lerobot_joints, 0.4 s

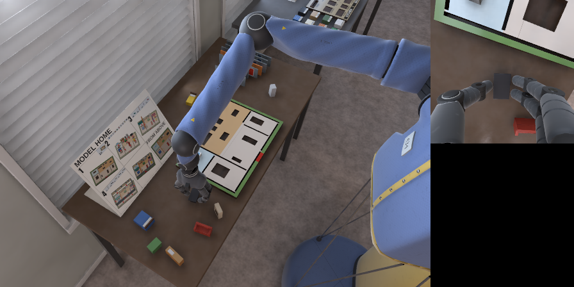R joints 89 14 -115 88 -66 1 -14, 758 14 38, -4 -1 -100, -100 3 4, 38, tips 0 -31 177, 15 29 178, -15 29 178. Torso joints 799. Base. Camera 526 592 1285, 14 -55 -82, -97 -26 1
{"j1.pos": 89.0, "j2.pos": 14.4, "j3.pos": -114.8, "j4.pos": 88.3, "j5.pos": -66.0, "j6.pos": 1.3, "j7.pos": -14.2, "grip.pos": 25, "thumb_x.pos": 0.0, "thumb_y.pos": -30.8, "thumb_z.pos": 176.7, "index_x.pos": 15.2, "index_y.pos": 29.5, "index_z.pos": 178.3, "middle_x.pos": -15.2, "middle_y.pos": 29.0, "middle_z.pos": 178.3, "t1.pos": 799.3, "forward.pos": 0.0, "left.pos": 0.0, "turn_left.pos": 0.0}

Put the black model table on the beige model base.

{"j1.pos": 89.0, "j2.pos": 14.4, "j3.pos": -114.8, "j4.pos": 88.4, "j5.pos": -66.0, "j6.pos": 1.3, "j7.pos": -14.2, "grip.pos": 11, "thumb_x.pos": 0.0, "thumb_y.pos": -24.7, "thumb_z.pos": 176.0, "index_x.pos": 15.2, "index_y.pos": 23.3, "index_z.pos": 177.4, "middle_x.pos": -15.2, "middle_y.pos": 23.0, "middle_z.pos": 178.3, "t1.pos": 799.3, "forward.pos": 0.0, "left.pos": 0.0, "turn_left.pos": 0.0}
